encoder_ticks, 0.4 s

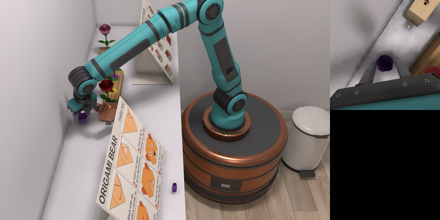R joints 4 16 96 -16 64 -101, 808 -104 31, 6 -25 -97, -97 -25 0, 52. Base. Camera 1110 989 1048, -40 -62 -67, -84 55 0
2090,2231,3145,1866,2772,896,52,0,0,2048

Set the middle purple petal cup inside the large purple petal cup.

2091,2231,3146,1866,2772,896,33,0,0,2048
